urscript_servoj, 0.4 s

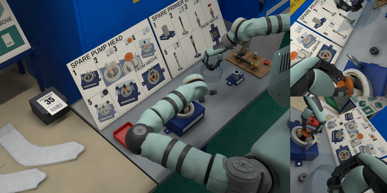R joints 95 83 -77 116 109 -59 33, 494 -198 163, 0 0 -100, 77 64 0, 14, tips 12 25 104, 20 51 105, 5 52 105. L joints 91 42 -72 113 82 -89 96, 476 -10 105, 1 0 -100, -91 42 0, 9, tips 12 -28 104, 20 -48 105, 4 -52 104. Torso joints 228. Base. Camera -151 780 1160, 51 -48 -71, -70 -71 -3
servoj([1.6554, 1.4563, -1.3492, 2.0301, 1.9000, -1.0221, 0.5826]) # right
rq_move(210) # right
set_thumb([0.012, 0.025, 0.104]) # right
set_index([0.020, 0.051, 0.105]) # right
set_middle([0.005, 0.052, 0.105]) # right
servoj([1.5963, 0.7398, -1.2524, 1.9793, 1.4378, -1.5551, 1.6743]) # left
rq_move(225) # left
set_thumb([0.012, -0.028, 0.104]) # left
set_index([0.020, -0.048, 0.105]) # left
set_middle([0.004, -0.052, 0.104]) # left
set_torso([0.228])
set_base([0.000, 0.000, 0.0000])

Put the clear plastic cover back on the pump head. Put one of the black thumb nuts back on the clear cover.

servoj([1.6594, 1.4601, -1.3476, 2.0345, 1.9023, -1.0250, 0.5855]) # right
rq_move(255) # right
set_thumb([0.013, 0.041, 0.099]) # right
set_index([0.018, 0.042, 0.102]) # right
set_middle([0.005, 0.045, 0.102]) # right
servoj([1.6077, 0.7474, -1.2501, 1.9876, 1.4542, -1.5632, 1.6789]) # left
rq_move(255) # left
set_thumb([0.014, -0.043, 0.099]) # left
set_index([0.018, -0.042, 0.102]) # left
set_middle([0.005, -0.044, 0.102]) # left
set_base([0.000, 0.000, -0.0001])
